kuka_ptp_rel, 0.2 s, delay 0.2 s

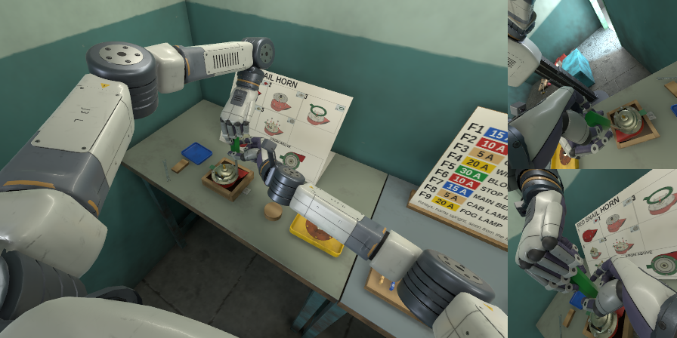R joints 53 -2 -80 72 -7 -25 141, 573 289 165, 4 95 -31, 100 -4 0, 22, tips 15 21 125, 15 72 125, 6 44 74, -10 40 66, -22 39 60. L joints 94 30 -106 53 115 -115 -158, 570 292 207, -1 -1 -100, 100 -4 0, 11, tips 16 -28 124, 16 -64 125, 7 -45 62, -10 -43 56, -22 -41 51. Torso joints 775. Base. Head 24 48. Camera 122 33 645, 61 27 -74, 41 -91 0

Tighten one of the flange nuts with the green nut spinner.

R: PTP_REL {A1 -0.10, A2 0.03, A3 0.02, A4 0.06, A5 -0.09, A6 -0.02, A7 -0.01}
R: GRIP(12.9)
R: SET_index({index_x 0.1, index_y -1.6, index_z 0.0})
L: GRIP(15.1)
L: SET_thumb({thumb_x -0.5, thumb_y 6.7, thumb_z 0.7})
L: SET_index({index_x -0.5, index_y -7.2, index_z 1.0})
